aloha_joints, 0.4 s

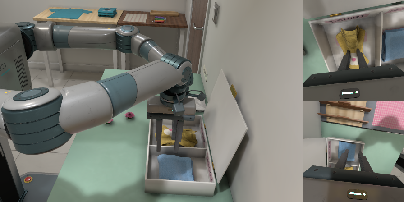R joints 107 34 -102 84 -76 89 -41, 682 -219 181, 0 0 -100, -100 0 0, 41. L joints 91 9 -100 64 96 -82 54, 723 21 35, -1 0 -100, -1 -100 0, 25. Torso joints 600. Base. Camera 639 -818 723, -2 84 -54, 100 4 4
[1.596, 0.154, -1.742, 1.113, 1.668, -1.433, 0.944, 0.20, 1.874, 0.589, -1.785, 1.468, -1.324, 1.549, -0.723, 0.32, 0.600, 0.000, 0.000, 0.000]

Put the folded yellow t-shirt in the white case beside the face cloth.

[1.593, 0.155, -1.743, 1.113, 1.665, -1.431, 0.944, 0.29, 1.874, 0.589, -1.785, 1.468, -1.324, 1.549, -0.723, 0.32, 0.600, 0.000, 0.000, 0.000]
